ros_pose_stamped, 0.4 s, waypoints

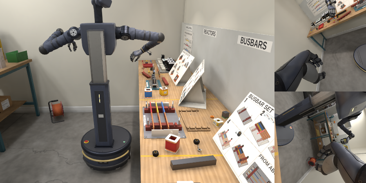R 395 -293 996, 33 43 -84, -61 78 15, 25, tips 15 27 124, 21 67 125, 4 67 125, -13 67 121, -28 69 110. L 369 368 1123, 0 0 -100, -54 84 0, 24, tips 15 -27 124, 21 -66 125, 4 -66 125, -12 -67 121, -28 -69 109. Base. Camera -1795 -370 1464, 93 2 -36, 2 -100 -1
right_pose: {position: {x: 0.3950, y: -0.2925, z: 0.9958}, orientation: {x: -0.293, y: 0.914, z: 0.158, w: 0.232}}
right_gripper: {position: 0.0252}
right_thumb: {thumb_x: 0.0147, thumb_y: 0.0268, thumb_z: 0.1244}
right_index: {index_x: 0.0206, index_y: 0.0670, index_z: 0.1253}
right_middle: {middle_x: 0.0039, middle_y: 0.0670, middle_z: 0.1251}
right_ring: {ring_x: -0.0129, ring_y: 0.0672, ring_z: 0.1214}
right_little: {little_x: -0.0278, little_y: 0.0688, little_z: 0.1096}
left_pose: {position: {x: 0.3694, y: 0.3682, z: 1.1230}, orientation: {x: 0.284, y: -0.959, z: 0.000, w: 0.001}}
left_gripper: {position: 0.0240}
left_thumb: {thumb_x: 0.0153, thumb_y: -0.0274, thumb_z: 0.1241}
left_index: {index_x: 0.0206, index_y: -0.0662, index_z: 0.1253}
left_middle: {middle_x: 0.0040, middle_y: -0.0665, middle_z: 0.1255}
left_ring: {ring_x: -0.0124, ring_y: -0.0670, ring_z: 0.1215}
left_little: {little_x: -0.0278, little_y: -0.0692, little_z: 0.1094}
base: {forward: 0.0000, left: 0.0000, turn_left: 0.000}

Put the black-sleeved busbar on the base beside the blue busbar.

right_pose: {position: {x: 0.2916, y: -0.4027, z: 0.9872}, orientation: {x: -0.226, y: 0.938, z: 0.062, w: 0.256}}
right_gripper: {position: 0.0256}
right_middle: {middle_x: 0.0039, middle_y: 0.0669, middle_z: 0.1251}
right_little: {little_x: -0.0277, little_y: 0.0685, little_z: 0.1096}
left_pose: {position: {x: 0.3696, y: 0.3698, z: 1.1224}, orientation: {x: 0.284, y: -0.959, z: 0.000, w: 0.000}}
left_gripper: {position: 0.0233}
left_thumb: {thumb_x: 0.0154, thumb_y: -0.0275, thumb_z: 0.1242}
left_index: {index_x: 0.0206, index_y: -0.0660, index_z: 0.1253}
left_ring: {ring_x: -0.0121, ring_y: -0.0678, ring_z: 0.1221}
left_little: {little_x: -0.0278, little_y: -0.0694, little_z: 0.1094}
